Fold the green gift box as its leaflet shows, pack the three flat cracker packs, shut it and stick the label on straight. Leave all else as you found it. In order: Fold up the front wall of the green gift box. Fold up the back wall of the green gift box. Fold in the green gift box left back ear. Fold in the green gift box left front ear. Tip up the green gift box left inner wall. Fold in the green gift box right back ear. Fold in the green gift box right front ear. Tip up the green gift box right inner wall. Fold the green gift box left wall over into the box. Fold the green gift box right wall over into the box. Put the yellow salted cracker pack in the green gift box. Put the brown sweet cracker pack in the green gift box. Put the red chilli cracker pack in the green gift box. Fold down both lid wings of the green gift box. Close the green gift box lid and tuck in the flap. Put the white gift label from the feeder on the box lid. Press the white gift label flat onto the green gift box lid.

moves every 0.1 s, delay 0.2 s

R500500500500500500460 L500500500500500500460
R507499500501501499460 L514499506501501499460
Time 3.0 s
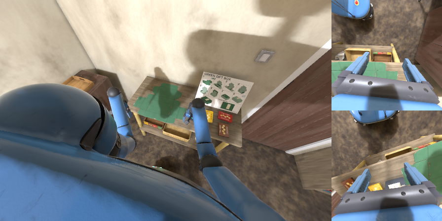C555 R548685349500600500413500549094e552637270 L423682370500600500413500549094e450649299 E529555

R519498501502501499460 L536499516502501499460
R527498501503502498500 L551499521503502498500
R530498501504502498460 L555498522504502498460
R529498501503502498460 L554498522504502498460
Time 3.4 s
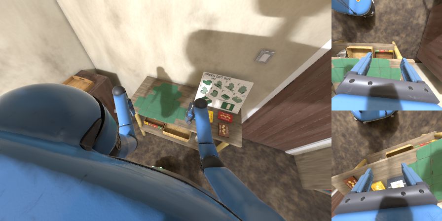C555 R554684349501600502413500550073e554638269 L434682374501600502413500550073e452649300 E529555

R527497501503502498460 L553499523503502497460
R527497501503502498463 L552499523503502497463
R527497501503502497500 L552498523504502497500
R528498502504502497500 L553499522504502497500
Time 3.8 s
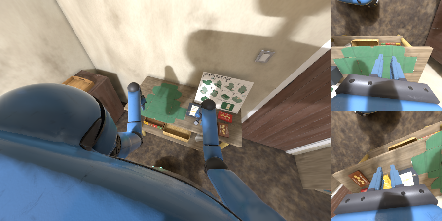C555 R566683350504600507415500553015e557639267 L457682384504600507415500553015e458648303 E529555

R528498501504502498500 L554499522504502497500
R528498501503502498500 L554498523504502497500
R528497501503502498500 L553498523504502497500
R528497501503502498500 L552498523503502498500
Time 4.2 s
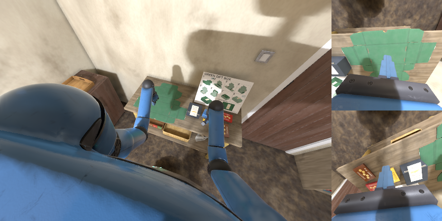C555 R579682350508599512417500555000e562640266 L481682394508599512417500555000e465645310 E529555

R527497501504502497500 L553498523503502498500
R527497502504502497500 L553498523504502497500
R528498501503502498500 L552498522504502497500
R520498500502501499500 L539498516503501498500
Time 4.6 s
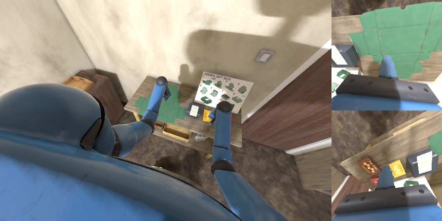C555 R591681351512598517418500558000e566640265 L505681404512598516418500558000e474639318 E529555

R509499500 L517499507
hold
hold
L498499500
